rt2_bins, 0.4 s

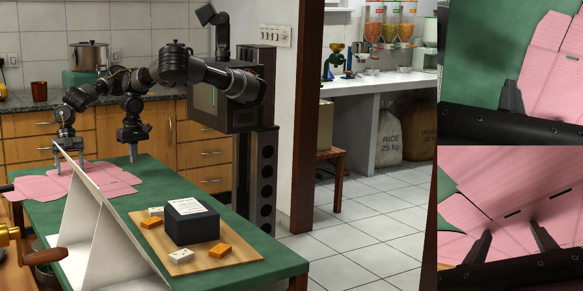R 709 27 18, 7 47 -88, -99 14 0, 70. L 495 115 52, 0 0 -100, 99 12 0, 0. Base. Camera 1159 1937 618, -47 -84 -26, -87 49 0

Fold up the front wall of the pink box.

0 127 128 123 128 128 128 93 129 130 102 128 128 139 253 128 128 128
